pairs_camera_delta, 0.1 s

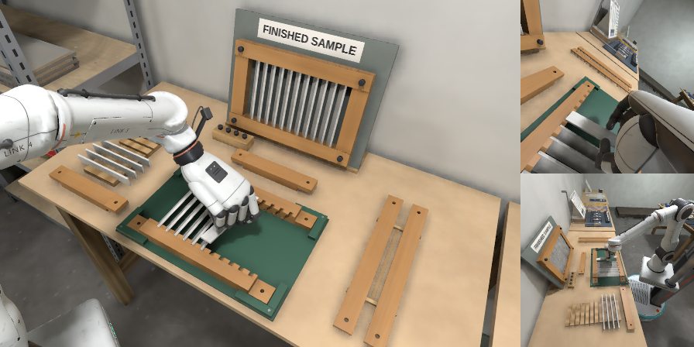R -68 106 849, 0 70 72, 85 38 -36, 10, tips 25 44 155, 25 87 157, 9 63 92, -15 60 81, -31 59 74. Base. Camera 736, 0 -70 -71

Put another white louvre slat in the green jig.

position x=+0 y=+3 z=+3 rotation rx=-0.1 ry=-0.4 rz=-0.4 grip=-10 thumb thumb_x=+0 thumb_y=+3 thumb_z=-2 index index_x=+1 index_y=-4 index_z=-2 middle middle_x=+0 middle_y=+0 middle_z=+0 ring ring_x=+0 ring_y=+0 ring_z=+0 little little_x=+1 little_y=+0 little_z=+0 | base forward=+0 left=+0 turn_left=+0.0
